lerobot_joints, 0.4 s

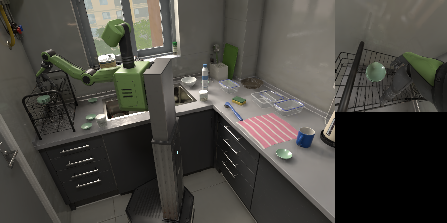R joints 77 -2 50 -95 -1, 738 -131 1171, -8 0 -100, 100 4 -8, 96, tips 15 -9 124, 24 103 125, 6 102 126, -10 40 66. Torso joints 728. Base. Camera -416 1022 1710, 23 -83 -51, -97 -22 -8
{"j1.pos": 77.1, "j2.pos": -2.0, "j3.pos": 50.4, "j4.pos": -95.1, "j5.pos": -0.7, "grip.pos": 100, "thumb_x.pos": 15.0, "thumb_y.pos": -8.6, "thumb_z.pos": 124.1, "index_x.pos": 24.2, "index_y.pos": 102.8, "index_z.pos": 125.3, "middle_x.pos": 6.1, "middle_y.pos": 102.1, "middle_z.pos": 125.5, "ring_x.pos": -9.9, "ring_y.pos": 40.1, "ring_z.pos": 65.9, "t1.pos": 728.2, "forward.pos": 0.0, "left.pos": 0.0, "turn_left.pos": 0.0}

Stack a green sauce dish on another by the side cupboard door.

{"j1.pos": 70.7, "j2.pos": 5.7, "j3.pos": 65.3, "j4.pos": -108.6, "j5.pos": 0.3, "grip.pos": 100, "thumb_x.pos": 15.0, "thumb_y.pos": -8.6, "thumb_z.pos": 124.3, "index_x.pos": 24.1, "index_y.pos": 103.1, "index_z.pos": 125.3, "middle_x.pos": 6.0, "middle_y.pos": 102.9, "middle_z.pos": 125.5, "ring_x.pos": -9.9, "ring_y.pos": 39.9, "ring_z.pos": 65.4, "t1.pos": 728.2, "forward.pos": -0.2, "left.pos": 0.0, "turn_left.pos": 0.0}
